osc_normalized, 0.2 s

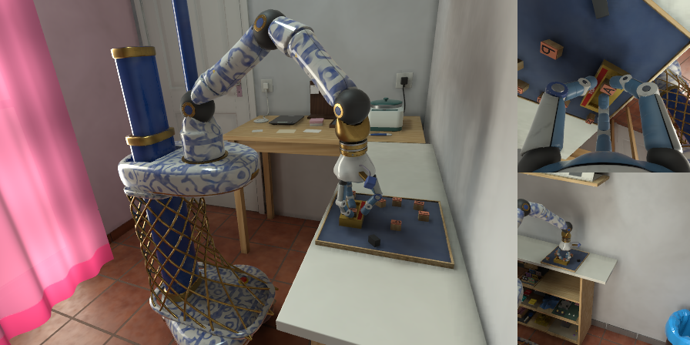R 580 -132 46, 5 8 -100, -100 1 -5, 23, tips 0 -20 146, 17 9 146, -17 10 146. Base. Camera 667 -813 418, -42 83 -37, 91 42 -8

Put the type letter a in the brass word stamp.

[0.000, 0.000, 0.000, 0.000, 0.000, 0.000, 0.58, 0.000, 0.000, 0.000, 0.007, 0.004, 0.002, -0.007, 0.003, 0.004, 0.000, 0.000, 0.000]
